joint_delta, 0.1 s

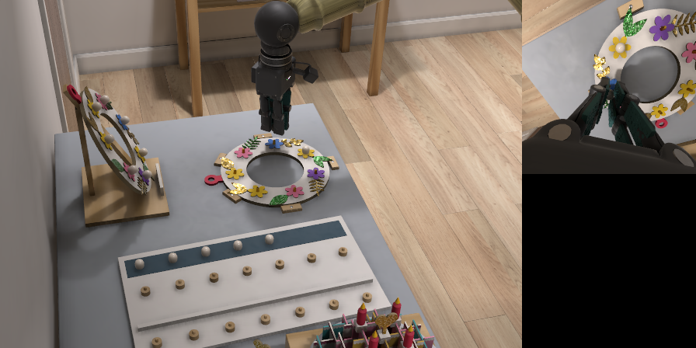R joints 128 62 46 101 104 79 -129, 718 -465 68, -1 -1 -100, 35 94 -1, 11. Torso joints 501. Camera 617 842 961, 8 -78 -62, -99 -11 1

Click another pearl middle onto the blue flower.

R488502499502490488503489
